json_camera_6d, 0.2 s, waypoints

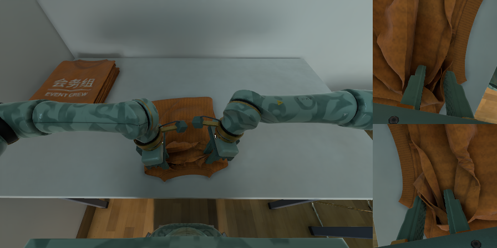R 72 104 473, -28 65 71, -10 -75 65, 26. L -68 119 463, 18 63 76, 9 76 -65, 26. Base. Head 0 54. Camera 480, 0 -58 -81
{"right": {"position": [0.072, 0.104, 0.473], "rotation": [-0.956, -0.113, -0.272, -0.097, -0.751, 0.653], "gripper": 0.026}, "left": {"position": [-0.068, 0.119, 0.463], "rotation": [0.980, -0.184, -0.078, 0.090, 0.755, -0.649], "gripper": 0.026}, "base": [0.000, 0.000, 0.000], "head": [-0.002, 0.951]}

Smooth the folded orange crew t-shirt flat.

{"right": {"position": [0.073, 0.112, 0.468], "rotation": [-0.956, -0.114, -0.271, -0.096, -0.752, 0.653], "gripper": 0.026}, "left": {"position": [-0.067, 0.127, 0.458], "rotation": [0.980, -0.184, -0.078, 0.090, 0.756, -0.649], "gripper": 0.026}, "base": [0.000, 0.000, 0.000], "head": [-0.001, 0.950]}
